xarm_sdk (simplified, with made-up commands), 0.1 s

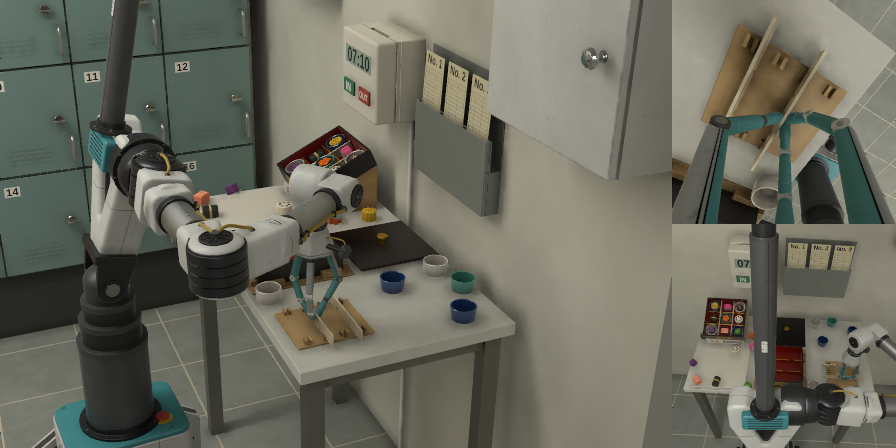R 353 -366 27, 0 0 -100, -100 5 0, 0, tips 0 -7 199, 4 4 199, -3 4 199. Base. Camera -356 -1931 1047, 40 81 -43, 90 -44 0
arm.set_servo_cartesian([353.2, -366.2, 27.2, -180.0, 0.0, -93.0])
arm.set_gripper_position(0)
arm.move_thumb(0.0, -7.4, 198.7)
arm.move_index(3.9, 3.7, 198.7)
arm.move_middle(-3.3, 3.6, 198.7)
base.move(0.0, 0.0, 0.0)

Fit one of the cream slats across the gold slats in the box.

arm.set_servo_cartesian([356.0, -353.9, 55.9, -180.0, 0.1, -91.0])
arm.set_gripper_position(176)
arm.move_thumb(0.0, 17.1, 188.4)
arm.move_index(-25.0, -14.4, 183.0)
arm.move_middle(24.3, -13.6, 183.0)
